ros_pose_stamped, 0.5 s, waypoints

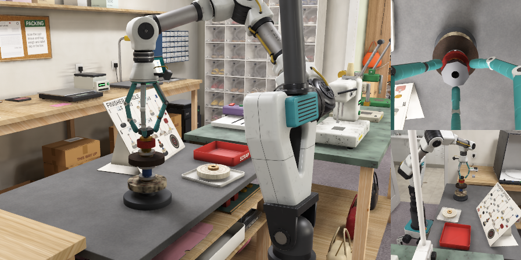R 466 52 227, 0 0 -100, 35 94 0, 52, tips 0 -32 199, 28 16 199, -28 16 199. Base. Camera -404 931 519, 60 -77 -23, -79 -61 0
pose: {position: {x: 0.4656, y: 0.0515, z: 0.2275}, orientation: {x: 0.176, y: 0.984, z: 0.000, w: 0.001}}
gripper: {position: 0.0518}
thumb: {thumb_x: 0.0000, thumb_y: -0.0321, thumb_z: 0.1988}
index: {index_x: 0.0276, index_y: 0.0162, index_z: 0.1990}
middle: {middle_x: -0.0283, middle_y: 0.0164, middle_z: 0.1993}
base: {forward: 0.0000, left: 0.0000, turn_left: 0.000}

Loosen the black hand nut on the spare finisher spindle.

pose: {position: {x: 0.4650, y: 0.0516, z: 0.2279}, orientation: {x: 0.175, y: 0.985, z: 0.000, w: 0.001}}
gripper: {position: 0.0237}
thumb: {thumb_x: 0.0000, thumb_y: -0.0178, thumb_z: 0.1970}
index: {index_x: 0.0107, index_y: 0.0058, index_z: 0.1956}
middle: {middle_x: -0.0108, middle_y: 0.0061, middle_z: 0.1959}
base: {forward: 0.0001, left: 0.0006, turn_left: 0.000}
